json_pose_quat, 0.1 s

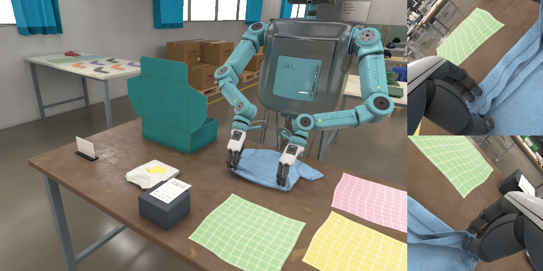R 573 -55 847, 0 0 -100, 100 9 0, 0, tips 17 42 123, 22 57 125, 3 53 124. L 519 122 824, 5 0 -100, -100 -6 -5, 37, tips 15 -21 124, 21 -73 125, 4 -73 125. Base. Camera 1418 345 1395, -76 -50 -42, -56 83 3
{"right": {"position": [0.573, -0.055, 0.847], "rotation": [0.000, -0.673, -0.739, 0.001], "gripper": 0.000, "thumb": [0.017, 0.042, 0.123], "index": [0.022, 0.057, 0.125], "middle": [0.003, 0.053, 0.124]}, "left": {"position": [0.519, 0.122, 0.824], "rotation": [0.020, -0.727, 0.686, -0.018], "gripper": 0.037, "thumb": [0.015, -0.021, 0.124], "index": [0.021, -0.073, 0.125], "middle": [0.004, -0.073, 0.125]}, "base": [0.000, 0.000, 0.000]}

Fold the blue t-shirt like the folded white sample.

{"right": {"position": [0.574, -0.055, 0.847], "thumb": [0.020, 0.076, 0.104], "index": [0.020, 0.032, 0.113], "middle": [0.005, 0.043, 0.118]}, "left": {"position": [0.520, 0.122, 0.820]}}
